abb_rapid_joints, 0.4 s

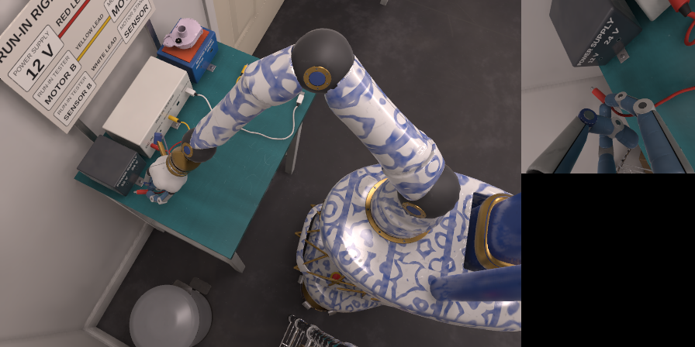R joints 20 46 31 104 30 0 134, 656 115 87, 54 34 -77, -79 -10 -60, 14, tips 0 28 100, 8 -1 144, -8 -1 144. Torso joints 540. Base. Camera 291 287 1021, 11 -30 -95, -96 -29 -2
MoveAbsJ [20.3,46.2,31.5,104.5,30.1,0.2,133.6], vmax, fine, tool0;
g_MoveTo 13.7;
Set_thumb [0.0,28.5,100.5];
Set_index [8.3,-1.1,143.6];
Set_middle [-7.7,-0.8,143.8];
Set_torso [539.7];
Set_base [0.0,0.0,0.0];

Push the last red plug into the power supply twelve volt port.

MoveAbsJ [7.4,44.4,20.8,105.1,43.3,-6.9,143.3], vmax, fine, tool0;
g_MoveTo 0.0;
Set_thumb [0.0,28.4,100.6];
Set_index [-2.4,-2.5,138.1];
Set_middle [3.0,-2.3,138.2];
Set_base [0.2,0.0,0.0];
